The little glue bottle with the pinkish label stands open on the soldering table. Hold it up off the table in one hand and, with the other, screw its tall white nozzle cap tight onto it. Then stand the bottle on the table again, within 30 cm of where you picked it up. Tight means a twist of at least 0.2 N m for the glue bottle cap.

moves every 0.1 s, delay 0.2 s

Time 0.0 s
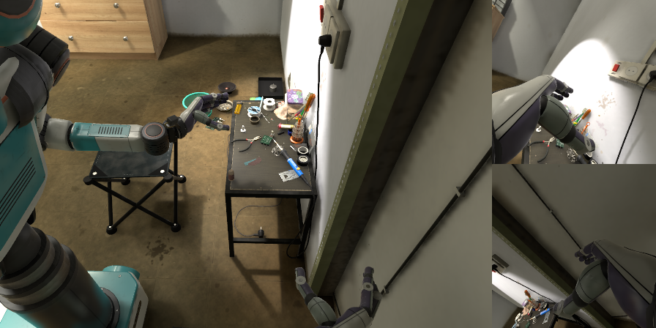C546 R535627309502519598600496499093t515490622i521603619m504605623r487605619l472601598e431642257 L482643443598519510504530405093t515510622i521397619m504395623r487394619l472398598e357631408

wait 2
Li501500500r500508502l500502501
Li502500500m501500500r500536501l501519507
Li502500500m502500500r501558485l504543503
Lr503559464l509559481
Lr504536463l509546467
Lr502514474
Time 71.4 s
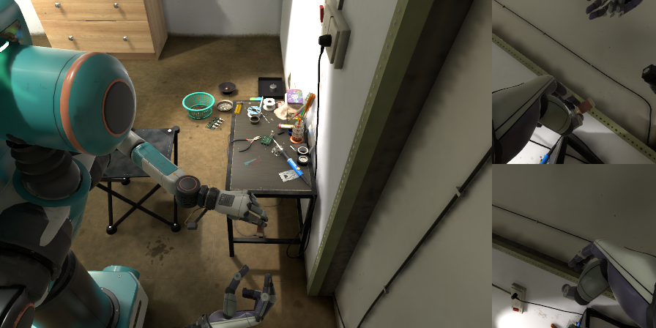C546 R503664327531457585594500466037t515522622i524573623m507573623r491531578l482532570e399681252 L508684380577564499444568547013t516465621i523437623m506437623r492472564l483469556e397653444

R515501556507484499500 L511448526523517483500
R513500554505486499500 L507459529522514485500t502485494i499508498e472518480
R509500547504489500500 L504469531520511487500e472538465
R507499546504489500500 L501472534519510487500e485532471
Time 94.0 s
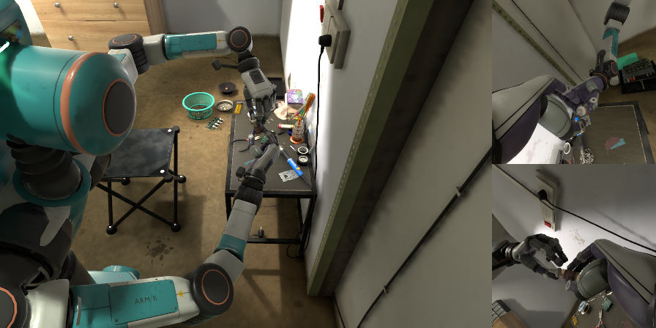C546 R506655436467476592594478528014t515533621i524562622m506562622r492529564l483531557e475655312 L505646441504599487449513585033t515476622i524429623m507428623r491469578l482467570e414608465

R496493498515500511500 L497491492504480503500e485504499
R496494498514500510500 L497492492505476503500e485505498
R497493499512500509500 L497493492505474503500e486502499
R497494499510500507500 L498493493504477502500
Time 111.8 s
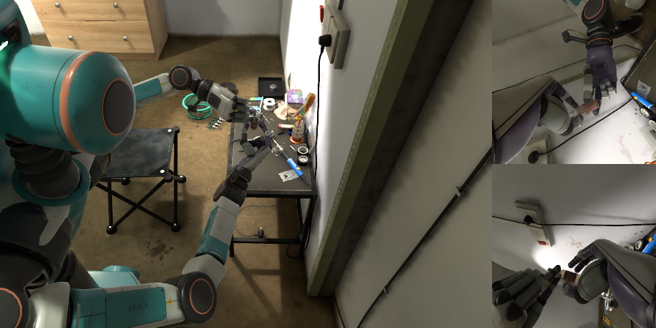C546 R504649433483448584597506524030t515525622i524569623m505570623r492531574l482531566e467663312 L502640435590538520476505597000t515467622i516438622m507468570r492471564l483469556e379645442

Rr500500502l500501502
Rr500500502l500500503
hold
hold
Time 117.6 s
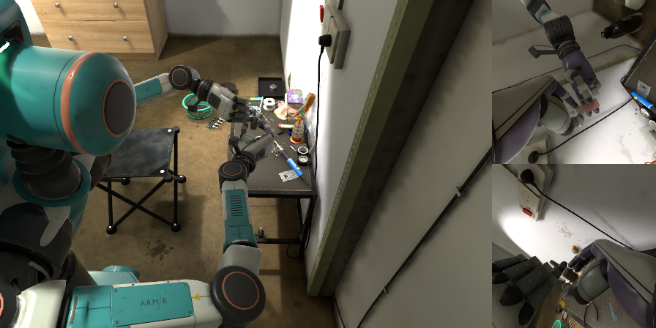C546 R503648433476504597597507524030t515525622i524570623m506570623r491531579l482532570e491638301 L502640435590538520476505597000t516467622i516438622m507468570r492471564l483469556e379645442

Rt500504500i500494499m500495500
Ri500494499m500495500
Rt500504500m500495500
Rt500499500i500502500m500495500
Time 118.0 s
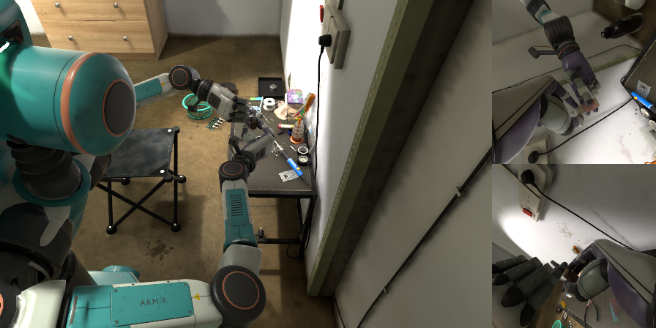C546 R503648433476504597597507524017t515530622i524562623m506562623r491531579l482532570e491638301 L502640435590538520476505597000t516467622i516438622m507468570r492471564l483469556e379645442

Rt500501500i499500500m500499500
Rt501514495i498493498m500494497r500499497l500500499
Rt503528488i498486496m499488493r500499496l501499497
Rt505534482i497482494m499483490r500499496l502499496
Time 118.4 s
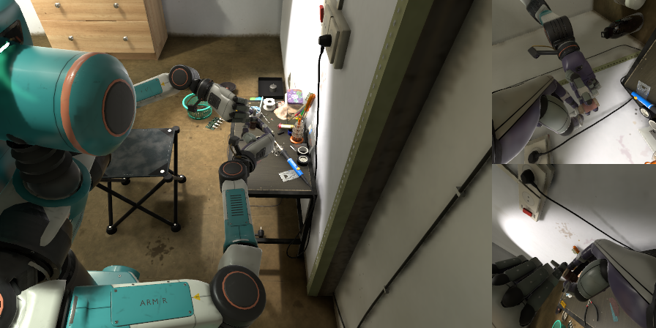C546 R503648433476504597597507524015t515531622i523561623m506560623r491531578l482532570e491638301 L502640435590538520476505597000t516467622i516438622m507468570r492471564l483469556e379645442

Rt505533483m499483491r500499496l502499496
Rr500499496l501499496
Rt504532484r500499496l501499496
Rr500499496l501500496
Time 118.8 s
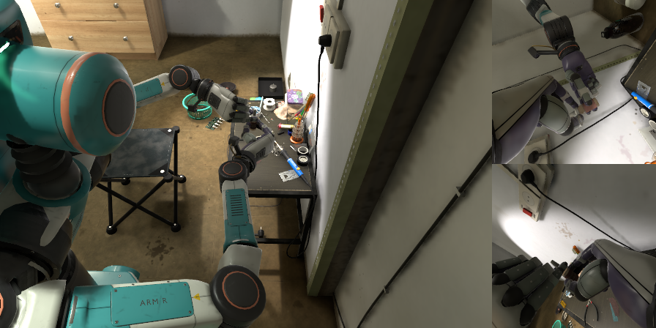C546 R503648433476504597597507524012t515533621i522561622m507560622r491530574l483531564e491638301 L502640435590538520476505597000t516467622i516438622m507468570r492471564l483469556e379645442

Rr500499496l501500497 L500500500500502500500t503479492i503519494
Rr500499496l500500497 L500501503499515499500t504469485i505530488m500500501r500499499l501500502
Rr500499496 L500501505498529498500t505466482i506534485l501500501
Rr500500496l500501498 L500500506497536498500t504467482i506535484m500499500
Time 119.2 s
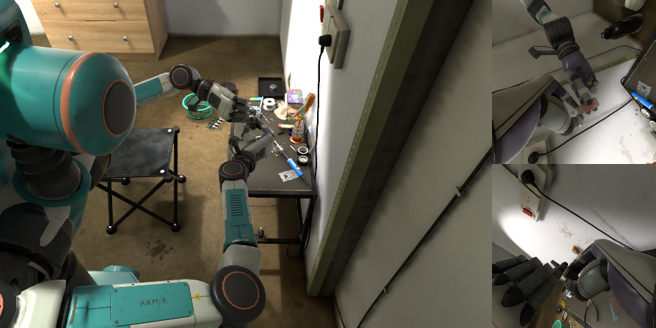C546 R503648433476504597597507524012t515533621i522560622m507560622r492529569l484530559e491638301 L502640435592538511486506599000t516466622i517438622m507468570r492471564l483469557e381646443

L500499505497535497500t504468483i507536484m500500499
Rr500500497 L501499503498522498500t504469484
hold
Rt504533483i499484495m498485493r500500497
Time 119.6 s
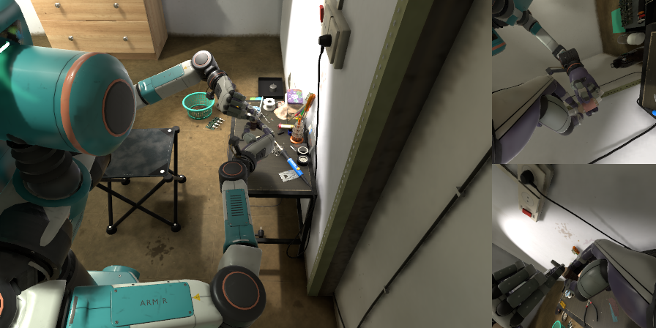C546 R504648433476504597597507523012t515532622i522560622m507559622r492529566l483531557e491638301 L502640436589534469530509595000t517464621i516437622m507468570r492471565l483469557e396644451

hold
L500500499500503500500
L501500501499516499500
L502501503498528498500t502470484i507537483r499500498
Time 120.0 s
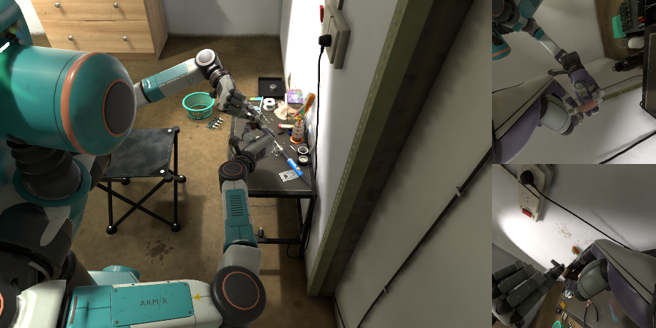C546 R504648433476504597597507523012t516532622i523559622m507558622r492528565l483531557e491638301 L502640436588534467532509594000t517464621i516437622m507468570r492471565l483469557e396643451

L502500502498521499500t503472485i507534484
L502499500t502479490i504521490
Lt502484494i503515494m500500502r500500499l500500502
Rt501531484i497482494 Lt499507503i500498501m499496517r499498514l499499514
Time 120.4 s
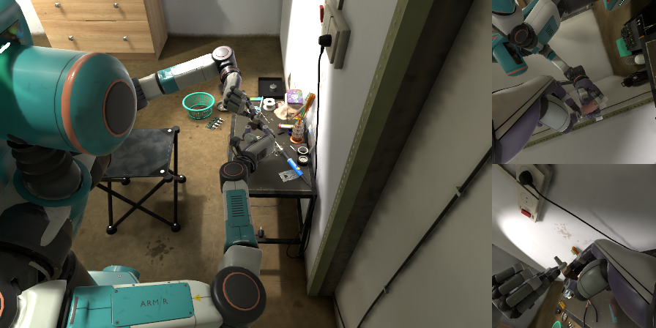C546 R504648433476504597597507523012t517533621i524561623m507559623r492528565l483531557e491638301 L502640436577531444556510582000t516457619i517449620m507468570r492471564l483469557e407638456

Rt500529486i497484495m499485493 L501500499t499506503i499495501m499497512r500499510l500499510
Rt499525489i498486496m499487494 L499499500t499508502i499491502l500499507
Rt499522490i499487496m498488494 L498499500t499509501i498487503m500499503r500499503l500499502
Rt499520491m498488494 L498500498501495499500t500510500i498483502m500499505l500499502
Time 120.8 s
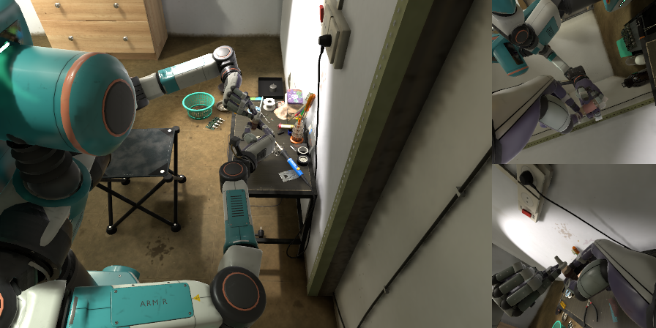C546 R504648433476504597597507524012t517533621i523562623m508560623r492528565l483531557e491638301 L502640436577532444556510582000t515462621i517446620m506465582r492470575l482468567e407637457

Rt499518493i498488497m499489495 L498500496502489498500t500511500i498482501m500499504l500499502
Ri498490497 L497499494505482497500i499489500l500500503
Rt501518493i498492498m499490495 L496499493507476497500i500498500
Rt502518493i499494498 L496498492509474499500i500503500
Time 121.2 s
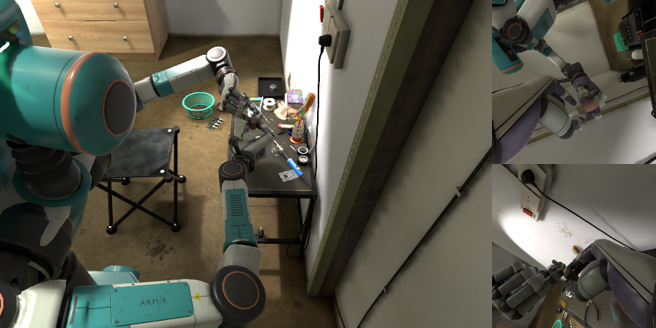C546 R503648433476504597597507524013t514532621i524560622m507560623r492528565l483531557e491638301 L501640436583531454546507588014t515474622i515426623m506464587r492469578l482467569e403640455

Rt503518494m499491496 L497498491510473500500i500504500
L498497490510474502500
L499497490511475503500e474490494
L500497490511476504500
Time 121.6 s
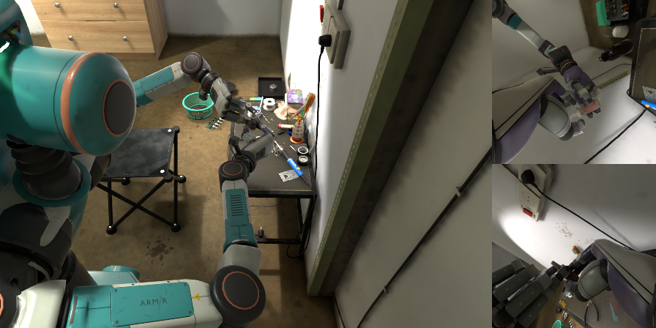C546 R503648433476504597597507524013t513532622i524559622m506560623r492528565l483531557e491638301 L500640433594535500503491600016t515477622i515428623m506464587r492469578l482468570e384644446

Rt503518493 L500497491510478505500
L500497493507485504500
L501498496504491502500
L505501501502495501500
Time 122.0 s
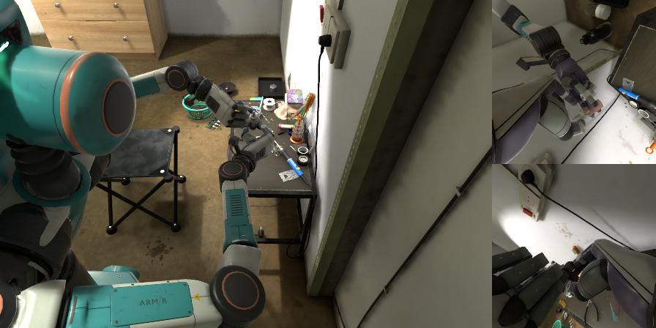C546 R503648433476504597597507524013t513532622i524559622m506560623r492528565l483531557e491638301 L500639430586539534474476593016t515477622i515429623m506464587r492469578l482468570e379636448

L509503503
L508504504
Rt504518493 L506502503
L503501502
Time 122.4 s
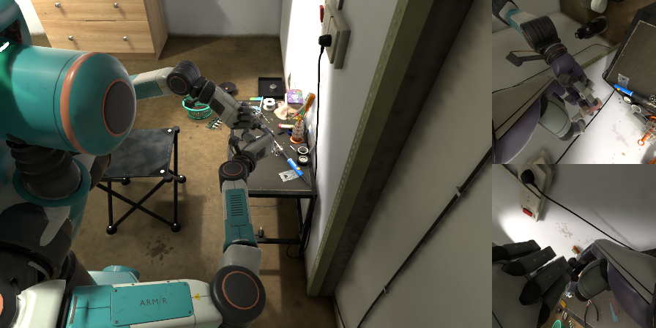C546 R503648433476504597597507524013t514532622i524560622m506560623r492528565l483531557e491638301 L503639431584539538470474592016t515477622i515429623m506464587r492469578l482468570e382636449

hold
hold
L496501502495503498500
L494502504491505497500
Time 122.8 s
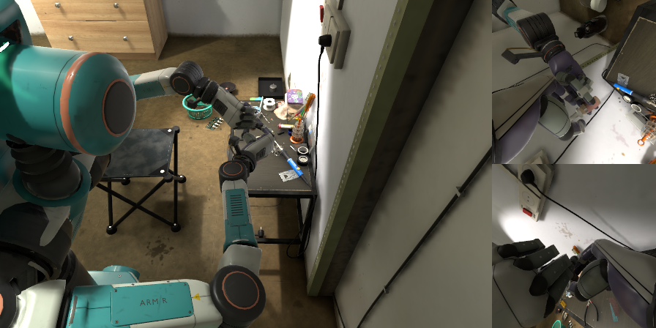C546 R503648433476504597597507524013t515532622i524560622m506560623r492528565l483531557e491638301 L504640432584539538470474592016t515477622i515429623m506464587r492469578l482468570e383635450

L496500504493503497500e492503494
hold
hold
hold
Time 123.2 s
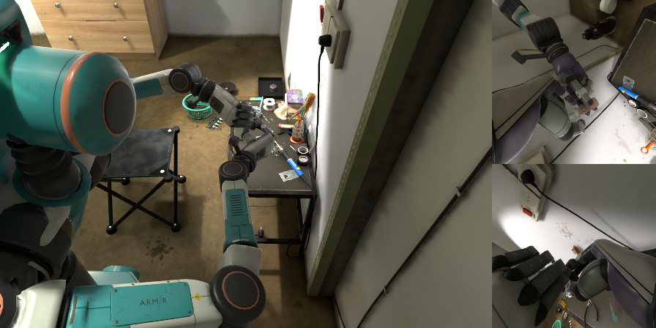C546 R503648433476504597597507524013t515532622i524560622m506560623r492528565l483531557e491638301 L503640433587539531474484595016t515477622i515429623m506464587r492469578l482468570e380637448

L499499503493500497500t500497500i500505500
L498498506486500495500t501495500i501507499
L498499505489500496500t500496500
Lt500496500i500503500
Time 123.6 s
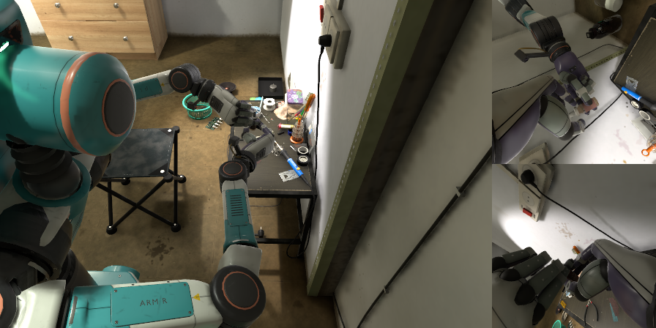C546 R503648433476504597597507524013t515532622i524560622m506560623r492528565l483531557e491638301 L502640434588539527473495596011t515474622i515433623m506464587r492469578l482468570e378641445

L500499500t500496500i500495500
Lt500496500
Lt500496500i500496500
Lt500496500
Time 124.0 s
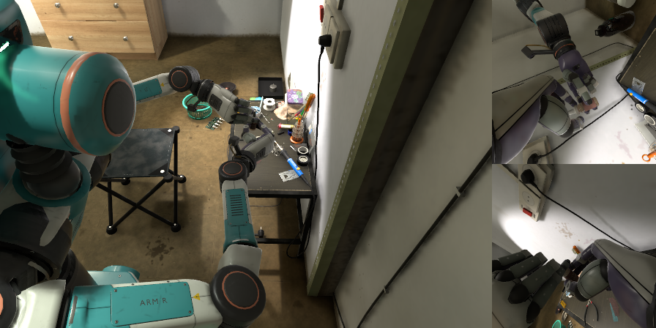C546 R503648433476504597597507524013t515532622i524560622m506560623r492528565l483531557e491638301 L502640435589538525473498596007t515470622i515431623m506464587r492469578l482468570e378642444

Lt500496500
Lt500496500
Rt504517494m499492497 Lt500496500
Lt500501500i500502500
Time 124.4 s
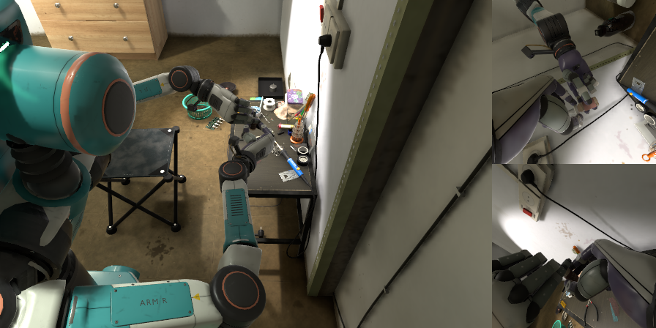C546 R503648433476504597597507524013t515532622i524560622m506560623r492528565l483531557e491638301 L502640435589538526473498596003t515465622i515430623m506464587r492469578l482468570e378642444

Lt500497498i500509499m500500499r500500499l500500499
Lt501490495i502516497m500502496r500501496l501501497
Lt502483492i503520495m500502496l502501496
Lt503478490i504523493m500502496r500501496l502501496
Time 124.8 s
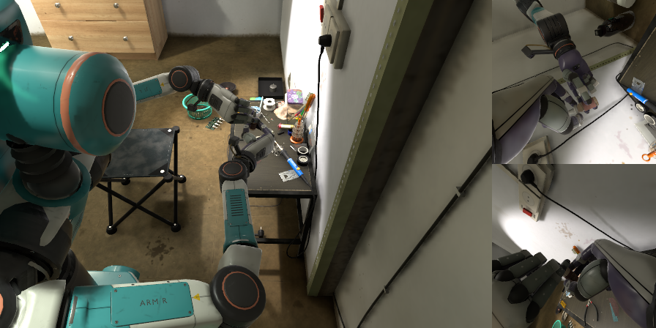C546 R503648433476504597597507524013t515532622i524560622m505560623r492528565l483531557e491638301 L502640435589538525473498596000t515464621i515435623m506464585r492469577l482468569e378642444

L498500500t505468483i506533487m500502496r500501496l501501496
Lt505466481i506535485m500502496r500501496l501501496
Lm500501496r500501496l501500496
Lm501501496r500501496l501500497
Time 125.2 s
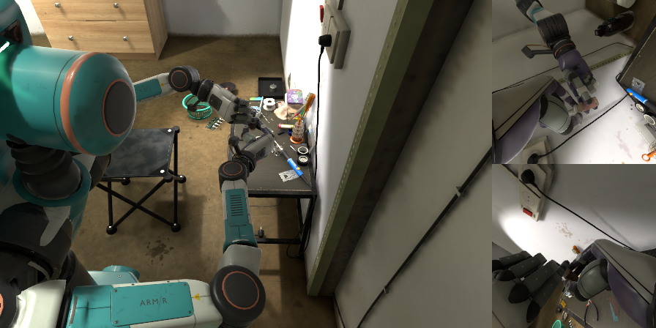C546 R503648433476504597597507524013t515531622i524560622m505560623r492528565l483531557e491638301 L502640435589538526473498596000t515463621i516436622m506467581r492470573l483470564e378642444

Li506536485m501501496r500501496l501500497
Lm500501496r500501496l500500497
Lm500501496r500501496
hold
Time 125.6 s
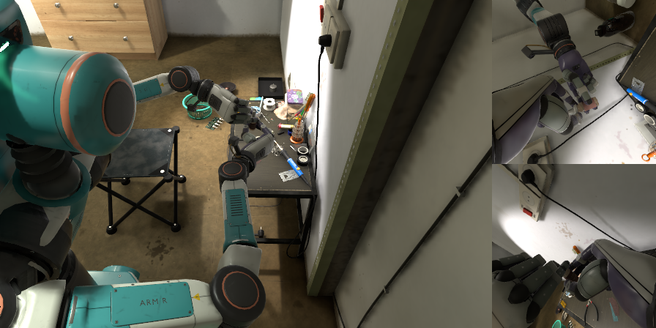C546 R503648433476504597597507524013t515531622i524559622m505560623r492528565l483531557e491638301 L502640435589538525473498596000t515463621i516436623m507468576r492472569l484470559e378642444

L499500500500502501500m500500497r500500497l500499499
L499501503498517503500e518508505
L500500505496533504500
L501498505496533502500t507467481m500499498r500499498
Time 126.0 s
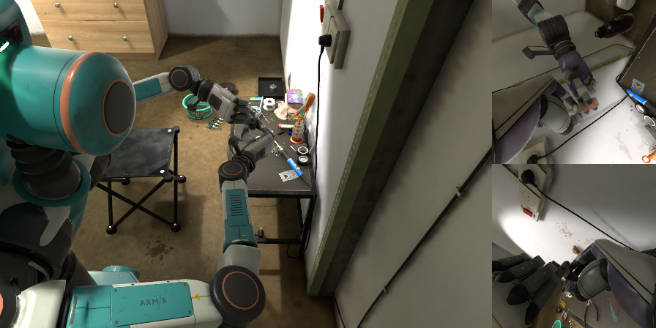C546 R503648433476504597597507524014t514531622i524559622m505560623r492528565l483531557e490638301 L502641435590540516483499599000t514463621i516436623m507468572r492472565l483469557e381643445

Rt505519493m500493497 L500497502498518501500
hold
R500499499500500500500m500495498 L499499500500501500500
L499500500
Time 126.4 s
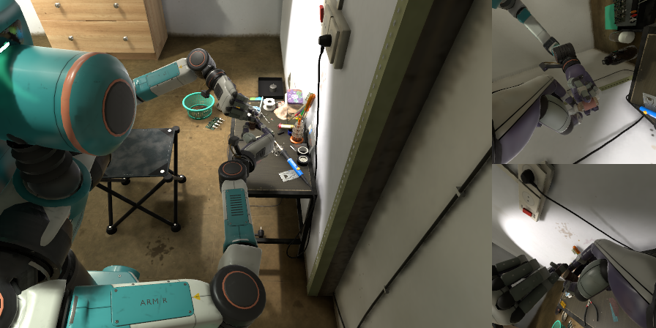C546 R503648433476504597597507524014t515530622i524558622m506559622r492528565l483531557e491638301 L502640435590542486514503599000t516463621i516437622m507468570r492471564l483469556e391642450

Rt504521492
Lt503481491i503520494
Lt500498500i500502500r500500499
Lt500501500i500499500r500501500
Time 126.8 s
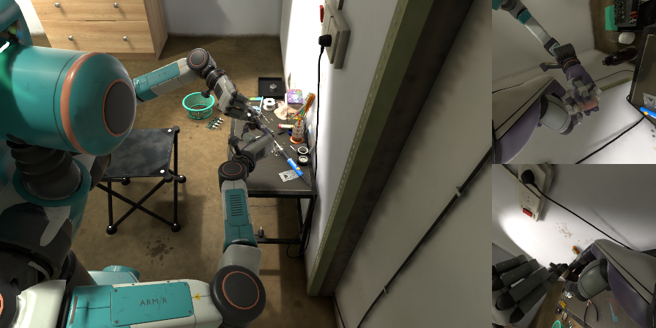C546 R503648433476504597597507524013t514530622i524558622m506559622r492528565l483531557e491638301 L502640435590542486514503599000t516463621i516436622m507467570r492471564l483469556e391642450

Lr499500500
Lt500500499i501500500r500499500
Lt500500499i500499500r500499500
Lt501503499i500496500
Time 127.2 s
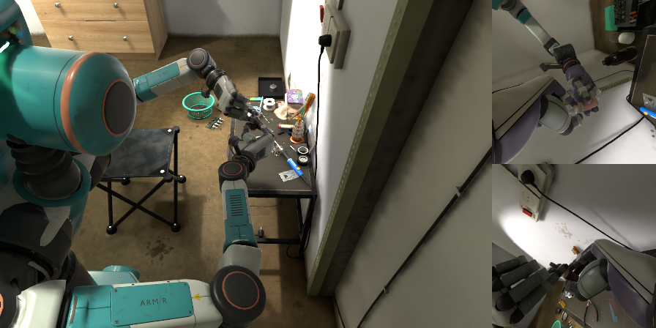C546 R503648433476504597597507524013t514531622i524559622m506560622r492528565l483531557e491638301 L502640435590542486514503599000t515465621i516434623m507467570r492471565l483469557e391642450

Lt500510500i499493500m500500506r500500503l500501505
Lt500510501m500500509r499499506l500501507
Lt500506501i500498500m500498508l500500506
Li500502500m500499505r499500503l500499504
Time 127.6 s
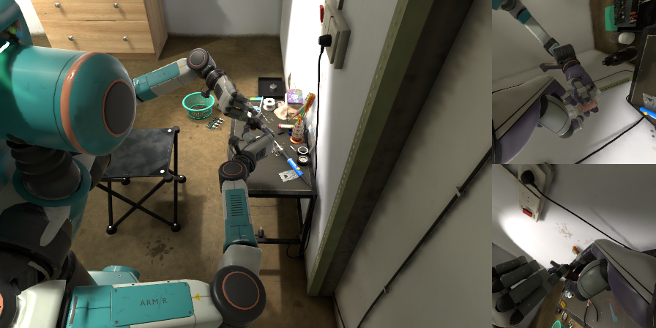C546 R503648433476504597597507524013t515532622i524560622m506560623r492528565l483531557e491638301 L502640435590542486514503599011t515474621i515428623m507468575r492471569l483470561e391642450

Lm499499503r500499503
Lm499499503r500498504l500498507
Rt503518493i498493498m500493497 Lm500499503r500499503
L500499500500499500500m500499503r500499503l500500504
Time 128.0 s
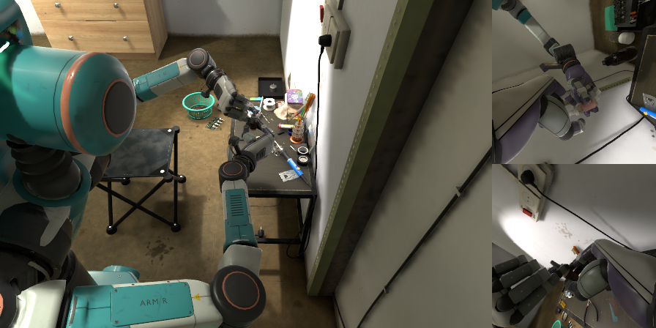C546 R503648433476504597597507524013t515532622i524560622m506560623r492528565l483531557e491638301 L502640435590542486514503599012t515475622i515430623m507466580r492470573l482469564e391642450

L499499499501496499500m500499503r500500502l500500502
L499500498502492498500m500498504
L498500497503487497500l500499501
L498500497503485496500
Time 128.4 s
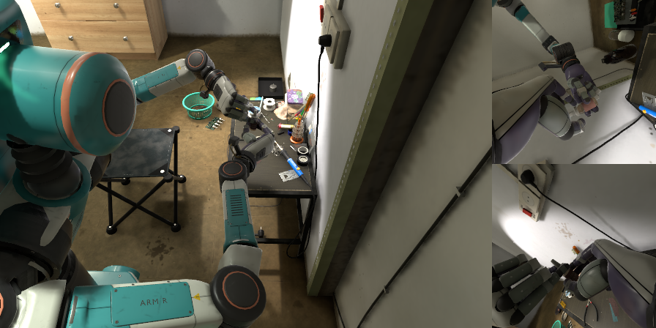C546 R503648433476504597597507524013t516532622i523561622m506560623r492528565l483531557e491638301 L502640435591541493508501600013t515475622i515430623m506464585r492469578l482468570e388643449

L498499496503485496500
L499499497503487497500
Rt501517494i499491498 L499499498502491497500
L499499499501495498500
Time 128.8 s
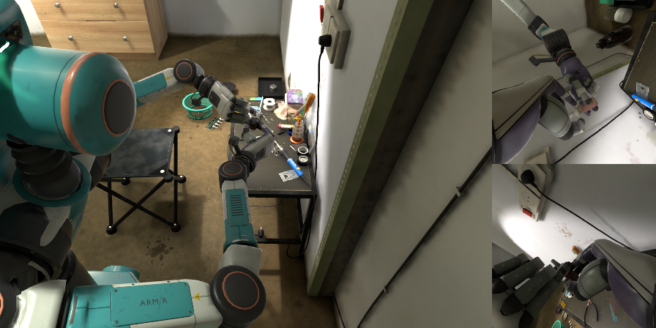C546 R503648433476504597597507524013t516532622i523561622m506560623r492528565l483531557e491638301 L502640434592537512488497599014t515475622i515430623m507463587r492469578l482468570e382645445

hold
hold
hold
L502499500496500502500t499497500i500506499
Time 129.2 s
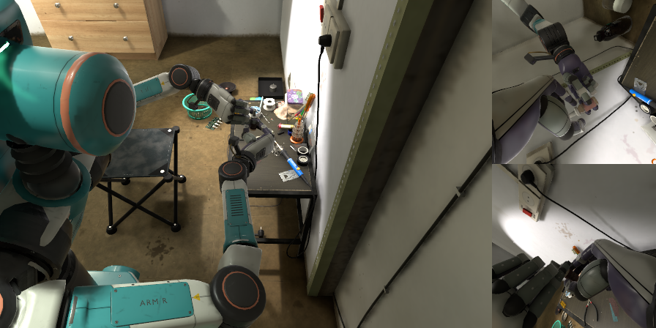C546 R503648433476504597597507524013t515532622i524560622m506560623r492528565l483531557e491638301 L501640434592535519481496598014t515475622i515430623m507463587r492469578l482468570e379645443

L504498501492500505500t500496500i501508499
Lt500496500i501505499
L500499500498500501500t500496500i500501500
Lt500496500i499494500
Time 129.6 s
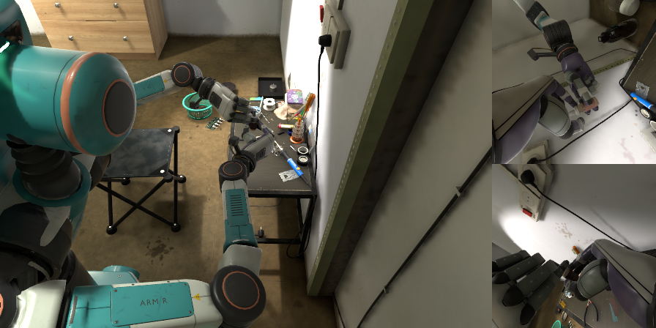C546 R503648433476504597597507524013t515532622i524560622m506560623r492528565l483531557e491638301 L503640434590540516481502598007t515472622i516436622m507463587r492469578l482468570e381644445

Lt500496500
Lt500496500i500496500
Lt500496500i500495500
Lt500496500i500495501
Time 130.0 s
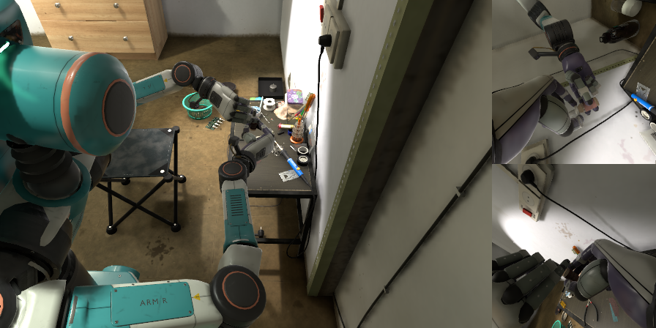C546 R503648433476504597597507524013t515532622i524560622m506560623r492528565l483531557e491638301 L502640434590540516481503598006t515468622i515431622m507463587r492469578l482468570e381644445

Lt500498499i500499500
Lt501493497i501508499m500501497r500501497l501501498
Lt502487494i502515497m500502496r500501496l502501496
Lt502485494i502515497m500502496r500501496
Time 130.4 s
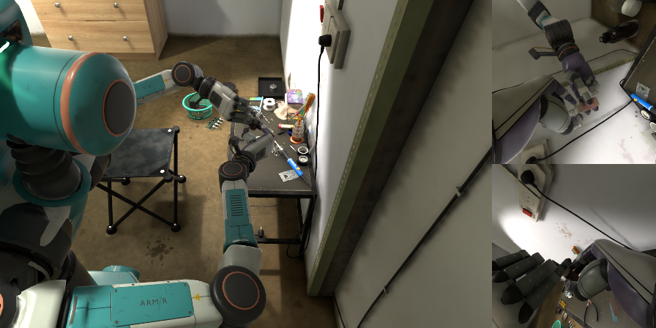C546 R503648433476504597597507524013t515532622i524559622m506560623r492528565l483531557e491638301 L502640434590540516481503598003t515465621i516430623m507464586r492469577l482468570e381644445

Lm500502496r500501496l502500496
Rt502514495i499495499m500494498 Lm500502496r500501496l501501496
Rt501505499i500499500m500498500r500500499 Lt501486495m500501496r500501496l501501496
Rt500499500i500501500m500501500r500499500l500499500 Lt501486494m500501496r500501496l501501496
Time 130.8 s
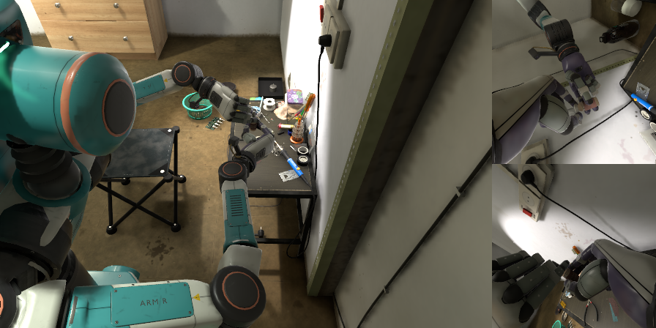C546 R503648433476504597597507524013t514532622i524559622m506560623r492528565l483531557e491638301 L503640434590540516481503598000t516463620i516434622m507466581r492470573l483469564e381644445

Rr499500500l500500499 Li501512497m500501496r500501496l501500496
Ri500501500m500501499r500500499l500501500 Li501513497m500501496r500501496
Rt500500499i500501500r500501500l500501500 Lt502489496i501510498m500501496r500501496l500500498
Rt500497500i500503501m500503500 Lt501495498i500504499m500501496r500500496l500500498
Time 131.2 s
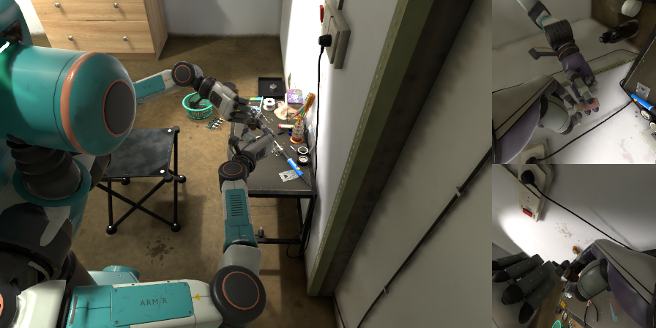C546 R503648433476504597597507524017t514529622i524560622m506562623r492528565l483531556e491638301 L502640434590540516481503598000t515462620i516434622m507467576r492471569l484470559e381644445

Rt501495499i500507500m500505500r500500503l500499504 Lt501497499i500503500m500500496l500499499
Rt501497500i500506500r500501507l500498507
Rt501500500r500501505l500500506 Lr499499498
Rr500501503l500501509 Lt501495499i501506499l501500501
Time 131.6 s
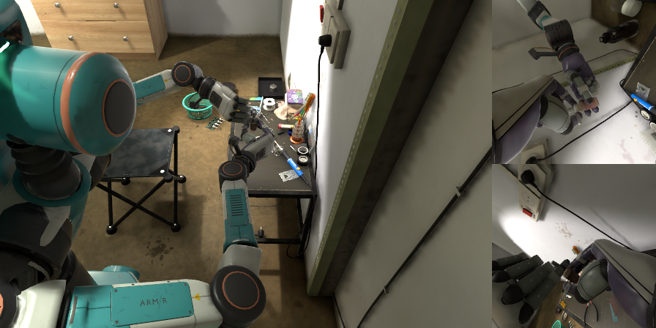C546 R503648433476504597597507524026t515526621i524566623m506567623r492529569l483530560e491638301 L502640434590540516481503598000t515462621i515432623m507468571r492472565l483469557e381644445

Rr500501503 Lm500500501
Rr500501503l500501506 Lt500494499
R500499499r499501503l500502504
R500499497r499501503l500501502
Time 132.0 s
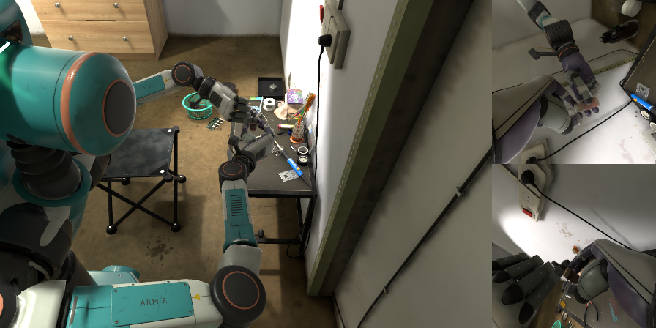C546 R503648433476504597597507524025t515527622i524567623m506567623r492530574l482531567e491638301 L502640434590540516481503598000t516463621i516433623m507468571r492471565l483469557e381644445

Rl500501502
hold
hold
R499500500506500501500t500503500i500498500m500497500
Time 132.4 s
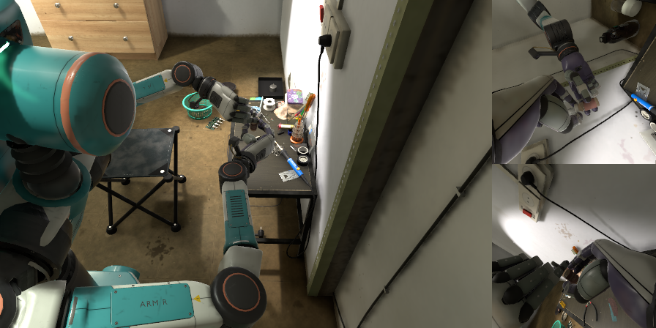C546 R503648432476504597597507524025t515527622i524567623m506567623r491531578l482532570e491638300 L502640434590540516481503598000t515462622i516433623m507468571r492471565l483469557e381644445

R499502500510501502500t500504500i500497500m500496500
R501503500507501502500t500504500i500497500m500496500
R500500500503500501500t500504500i500497500m500496500
Rt500501500i500497500m500495500
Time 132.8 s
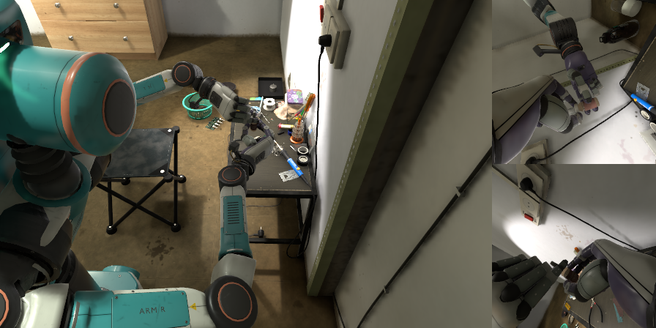C546 R503648433477495597597507524019t515530622i524565623m506564623r491532578l481532570e486647300 L502640434590540516481503598000t515462622i516433623m507468571r492471565l483469557e381644445

Rt500499500i500497500m500501500 Lt501493497
Ri500496500m500501500
hold
Rt500502500i500499500m500499500
